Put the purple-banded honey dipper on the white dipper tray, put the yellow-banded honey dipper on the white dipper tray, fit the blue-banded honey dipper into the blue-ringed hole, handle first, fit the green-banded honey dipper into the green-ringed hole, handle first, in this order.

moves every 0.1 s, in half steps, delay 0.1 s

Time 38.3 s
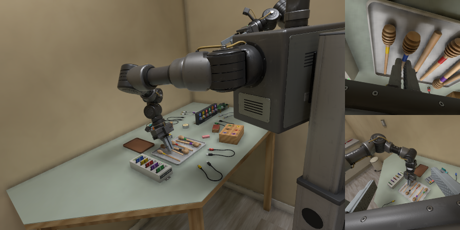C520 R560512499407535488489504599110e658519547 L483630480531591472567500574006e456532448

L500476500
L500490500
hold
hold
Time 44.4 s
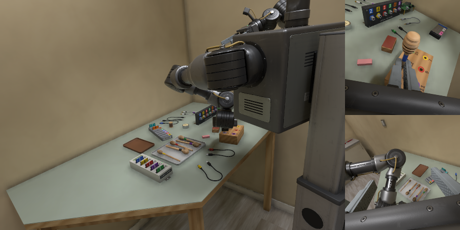C520 R560512499407535488489504599110e658519547 L555613501518547587598500480006e501544480

L500512500e514504504
L501512498e514504504
L501510498e510504502
Le504502502
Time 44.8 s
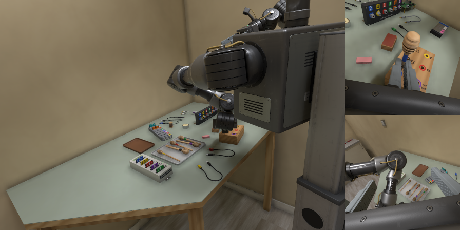C520 R560512499407535488489504599110e658519547 L555615501518547587598500480006e504544480

L498502499498500499500
hold
hold
L500502500500500500524
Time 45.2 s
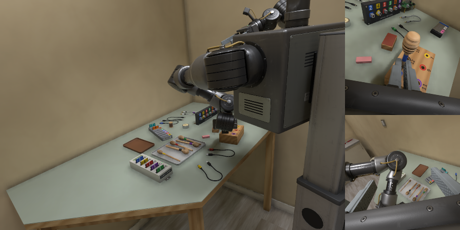C520 R560512499407535488489504599110e658519547 L555616501518547587598500480006e505544481

hold
hold
L500502500
hold
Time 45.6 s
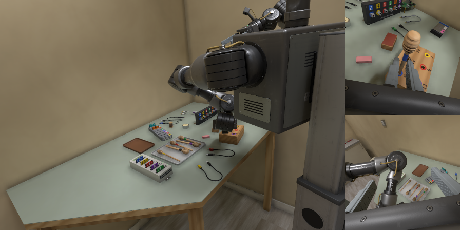C520 R560512499407535488489504599110e658519547 L555616501518547587598500480029e505544481

hold
L500498496
L495486476
L491472456
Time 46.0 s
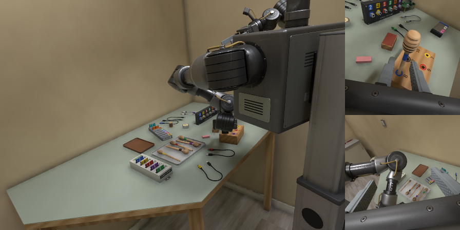C520 R560512499407535488489504599110e658519547 L555616501518547587598500480030e501546479

L486466448500500500500
L487466450
L494478469
L500490489
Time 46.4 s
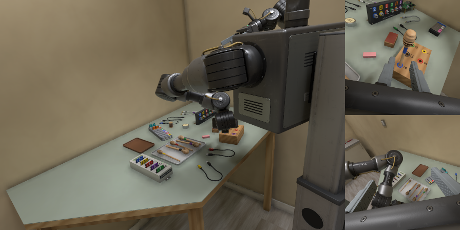C520 R559512499407535488489504599110e658519547 L553610492518547586598500480030e488551472

hold
hold
hold
L485490504490498493500
